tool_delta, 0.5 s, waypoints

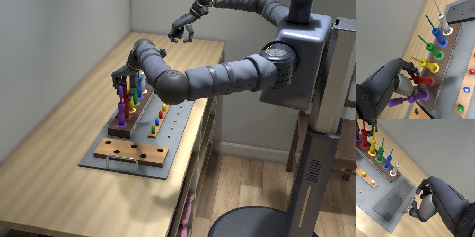R 40 626 1745, 0 100 0, -100 0 -2, 11, tips 17 28 106, 18 66 108, 6 44 74, -10 40 66, -21 39 59. L -157 712 1398, -4 99 -17, 69 -10 -72, 24, tips 15 -28 124, 24 -67 125, 6 -67 125, -10 -42 59, -22 -41 52. Base. Camera 854, 2 50 87, 100 -5 0

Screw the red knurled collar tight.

R500500501500500500501t500499500i500500500m500500500r500500500l501500499 L500498499487509401501t500501500m500500500r500500504l501502504
